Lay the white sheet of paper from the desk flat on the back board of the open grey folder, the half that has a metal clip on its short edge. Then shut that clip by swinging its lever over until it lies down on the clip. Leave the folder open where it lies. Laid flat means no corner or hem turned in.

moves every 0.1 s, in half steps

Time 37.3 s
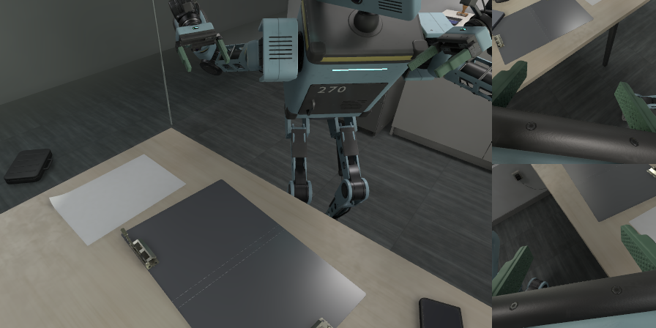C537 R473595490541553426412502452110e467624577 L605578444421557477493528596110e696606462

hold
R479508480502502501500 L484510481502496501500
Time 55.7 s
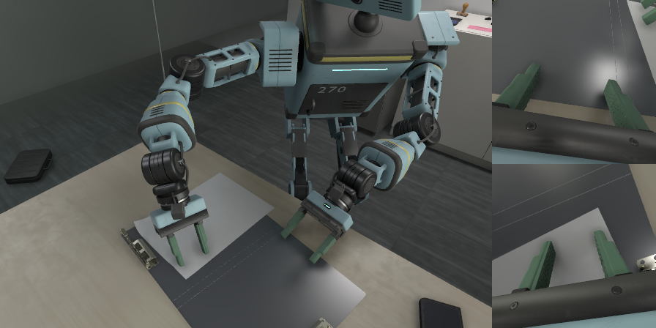C537 R472656367527588460418499443050e459593464 L531656373435551444435501576080e622630457

R487510494
R487510490
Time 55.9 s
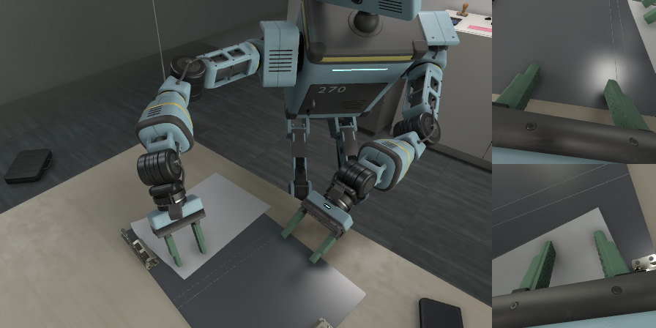C537 R470656367527588461418499442049e460594463 L531656373435551444435501576080e622630457

R487510490
hold
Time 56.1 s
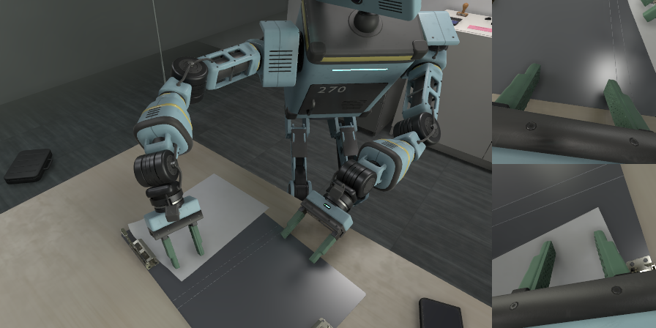C537 R469656366527588461418499442049e461594462 L531656373435551444435501576080e622630457

hold
hold
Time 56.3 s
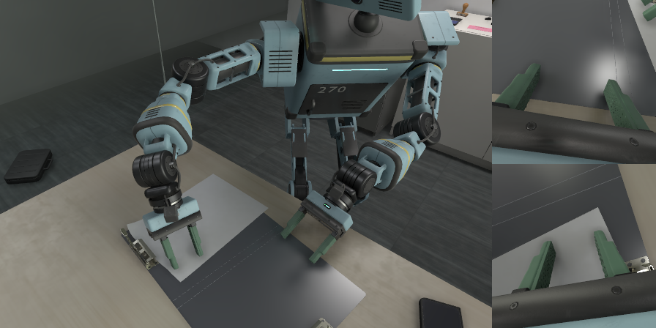C537 R469656365527588461418499442049e462594462 L531656373435551444435501576080e622630457

R496510491503506499500
R493510481503512499500
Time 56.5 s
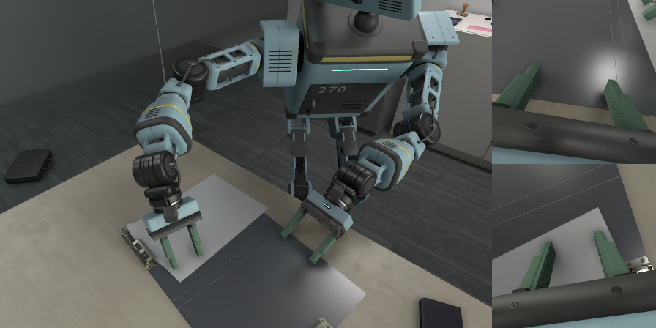C537 R468656365526588461418500443049e462594461 L531656373435551444435501576080e622630457

R496512476502512501500
R497512477502510501500
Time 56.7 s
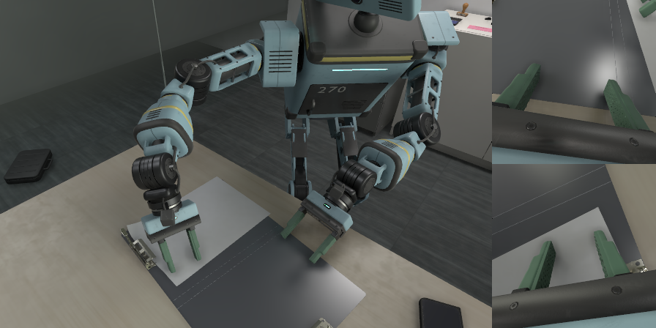C537 R468656362524588459415499447049e464594459 L531656373435551444435501576080e622630457

R500512477503510499500
R501512479503508499500
